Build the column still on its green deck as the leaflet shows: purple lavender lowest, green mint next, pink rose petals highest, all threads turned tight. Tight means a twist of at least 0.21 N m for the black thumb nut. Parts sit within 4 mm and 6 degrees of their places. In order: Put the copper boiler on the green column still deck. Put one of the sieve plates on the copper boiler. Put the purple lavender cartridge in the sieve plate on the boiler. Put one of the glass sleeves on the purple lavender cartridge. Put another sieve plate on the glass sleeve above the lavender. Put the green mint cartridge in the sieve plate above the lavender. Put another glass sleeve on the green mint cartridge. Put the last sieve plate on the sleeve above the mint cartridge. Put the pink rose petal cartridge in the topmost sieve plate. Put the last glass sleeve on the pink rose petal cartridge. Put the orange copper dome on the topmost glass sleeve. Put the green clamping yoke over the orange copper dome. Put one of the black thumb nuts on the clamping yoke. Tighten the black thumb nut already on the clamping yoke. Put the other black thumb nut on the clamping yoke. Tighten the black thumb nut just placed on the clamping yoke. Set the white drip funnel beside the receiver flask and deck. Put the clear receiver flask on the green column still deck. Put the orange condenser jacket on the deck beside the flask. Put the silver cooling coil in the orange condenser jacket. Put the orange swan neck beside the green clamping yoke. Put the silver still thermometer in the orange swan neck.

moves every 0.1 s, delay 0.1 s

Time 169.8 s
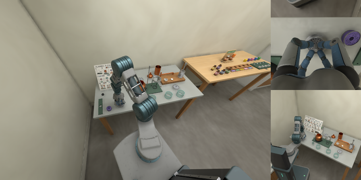C548 R461699383500600500415500553028t500476657i524500656m500523656r477500656e483571356

Rt500504500i498500501
Rt500505500i496500500m500496500r504500500
Rt500505500i495500500m500496500r504500500
Rt500504500m500496500r504500500
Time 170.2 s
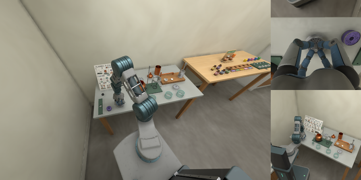C548 R461699383500600500415500553020t500481657i521500657m500520657r480500657e483571356

Rt500505500i496500500m500496500r504500500
Rt500505500i495500500m500496500r504500500
Rt500505500m500496500r504500500
Rt500499500i495500500m500496500r504500500
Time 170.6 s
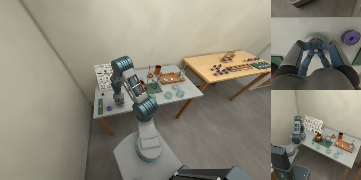C548 R461699383500600500415500553010t500486658i516500657m500515657r485500657e483571356

Rt500499500i495500500m500501500r504500500
Rt500507497i492500496m500492496r507500496
Rt500519490i476500484m500475484r524500484
Rt500527482i462500469m500462471r537500470
R500498500t500529479i459500465m500459466r540500466
R501487501i460500466
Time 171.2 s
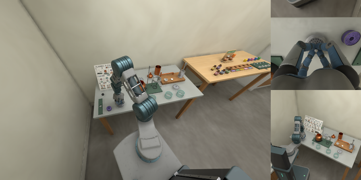C548 R461699383500600500415500553005t500489657i512500657m500513657r488500656e483571356

R503474503
R510463507
R518458512
R526459515
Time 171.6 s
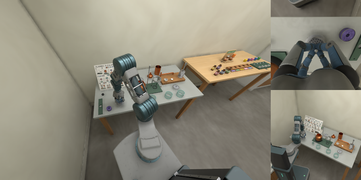C548 R462689385500600501415500553005t500489656i512500657m500513656r488500656e488565352

R532462516
R536466517
R538470518
R539473518
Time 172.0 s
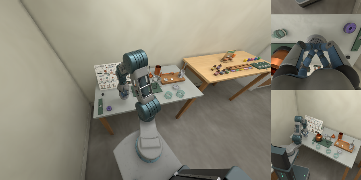C548 R475672391500600501415500553005t500489656i512500657m500513656r488500656e502557347

R540474519
R541475521
R542478522
R541480525e524502506
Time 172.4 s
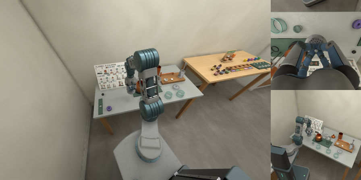C548 R493661400500600500415500553005t500489656i512500657m500513656r488500656e514555344

R540482527
R538487532
R533493537
R523502542
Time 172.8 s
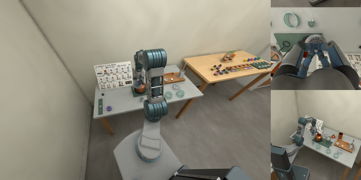C548 R510654412500600500415500553005t500489656i512500657m500513656r488500656e523556348

R513510544
R503516539
R497519531
R496518518
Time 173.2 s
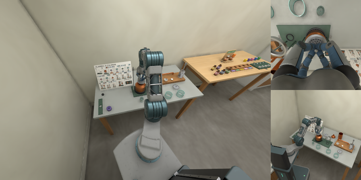C548 R517657429500600499415500553005t500489656i512500657m500513656r488500656e524566362

R496516508
R497509502
hold
hold
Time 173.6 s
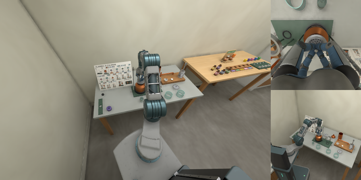C548 R516663434500600500415500553005t500489656i512500657m500513656r488500656e523572368

hold
R500501499i461501466m500459465r539501467
R501503499
R501504499i461501466r539501467
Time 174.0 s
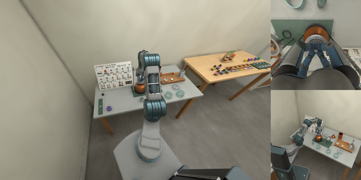C548 R516664434500600500415500553005t500489656i512500657m500513656r488500656e523571367

R500504500i461501466r539501467
R500504500i461501467r539501467
R500504500i461501467r539501467
R500504499i461501467r539501467
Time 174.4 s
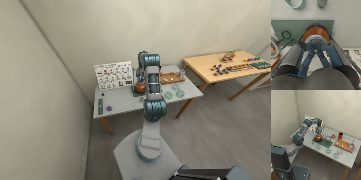C548 R516666434500600500415500553005t500489656i512500657m500513656r488500656e523572368

R500504500i461501467r539501467
R500503500i461501467r539501467
Ri461501467r539501467
R500501500i461502467r539502467
